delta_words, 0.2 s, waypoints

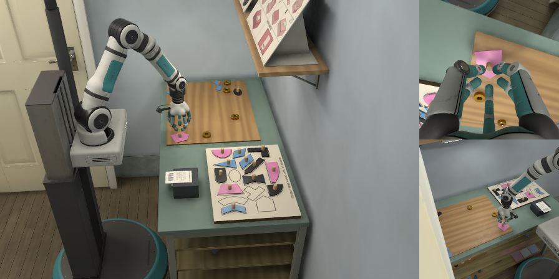R -161 1271 1801, 0 100 0, 56 0 83, 33, tips 0 -25 146, 23 -7 147, 15 20 147, -14 20 146, -23 -8 146. Base. Camera 1353, 0 60 80, 100 1 0

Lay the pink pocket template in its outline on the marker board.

R down 18 near 1 close 2t500501500i498500500m499498500r501499500l501500500 B500500500
